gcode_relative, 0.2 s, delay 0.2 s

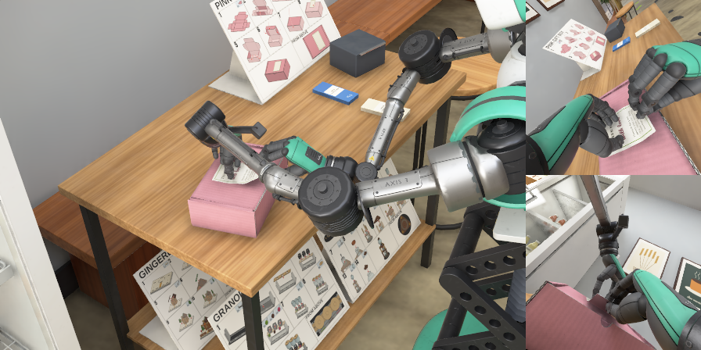R 571 95 100, 88 19 -43, 42 9 90, 0, tips 15 41 124, 21 52 125, 4 52 125, -12 49 121, -27 50 109. L 639 106 90, 2 0 -100, -25 97 -1, 26, tips 15 -26 124, 21 -67 125, 4 -68 125, -12 -68 121, -28 -70 109. Base. Camera -15 1165 1040, 38 -69 -62, -90 -44 -6

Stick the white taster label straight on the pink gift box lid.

T1 G91 G1 X0.2 Y0.1 Z1.7 A0.0 B0.0 C0.0 S0.4
T1 M100 (thumb) 0.0 -4.2 1.0
T1 M100 (index) 0.1 3.1 0.6
T1 M100 (middle) -0.1 3.1 0.9
T1 M100 (little) 0.0 1.1 0.0
T2 G91 G1 X0.2 Y-0.3 Z-0.1 A0.0 B0.0 C0.0 S25.9
T2 M100 (thumb) -0.1 0.5 1.0
